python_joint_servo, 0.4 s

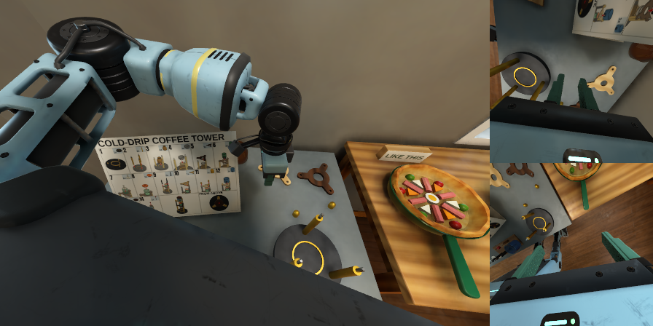R joints 19 123 35 108 -47 104 -145, 338 -368 1267, 0 0 -100, 0 -100 0, 110. L joints 124 22 -103 110 98 -78 -164, 421 55 978, 0 0 -100, 94 35 0, 28. Torso joints 449. Base. Head 20 52. Camera 163 27 1356, 58 21 -79, 34 -94 0
right.servo_j([0.330, 2.153, 0.609, 1.891, -0.823, 1.818, -2.525])
right.gripper.move(0.110)
left.servo_j([2.158, 0.392, -1.802, 1.914, 1.707, -1.366, -2.866])
left.gripper.move(0.028)
torso.move(0.449)
base.move(0.000, 0.000, 0.000)
head.move(0.352, 0.901)

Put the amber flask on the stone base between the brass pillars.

right.servo_j([0.331, 2.152, 0.608, 1.892, -0.823, 1.818, -2.524])
left.servo_j([2.159, 0.391, -1.802, 1.915, 1.707, -1.366, -2.864])
base.move(0.013, 0.010, 0.000)
